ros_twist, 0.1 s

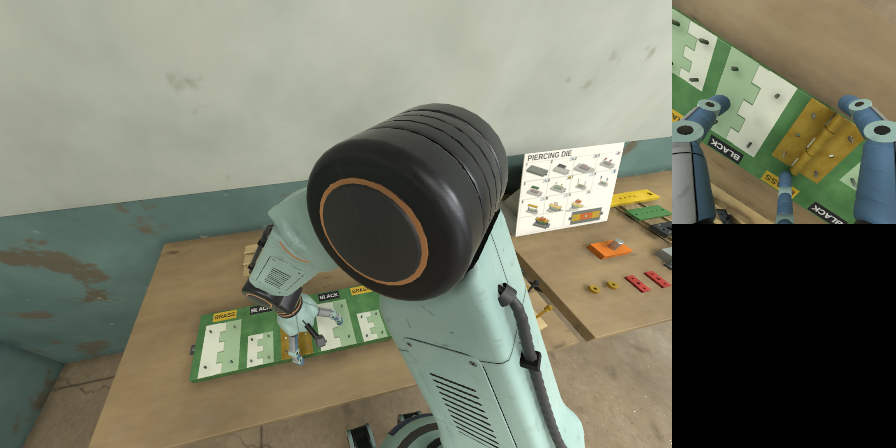R 296 208 905, -2 -23 -97, -1 97 -23, 133, tips 0 -74 147, 64 37 146, -65 40 146. Base. Head -12 46. Camera 51 194 1538, 68 -14 -72, -20 -98 0

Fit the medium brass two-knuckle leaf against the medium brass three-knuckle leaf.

twist: {linear: {x: 0.023, y: -0.041, z: 0.081}, angular: {x: 0.00, y: -0.01, z: -0.04}}
gripper: {position: 0.131}
thumb: {thumb_x: 0.000, thumb_y: 0.000, thumb_z: 0.000}
index: {index_x: 0.000, index_y: 0.000, index_z: 0.000}
middle: {middle_x: 0.000, middle_y: 0.000, middle_z: 0.000}
cmd_vel: {linear: {x: 0.000, y: 0.000}, angular: {z: 0.00}}
head: {pan: 0.00, tilt: 0.00}
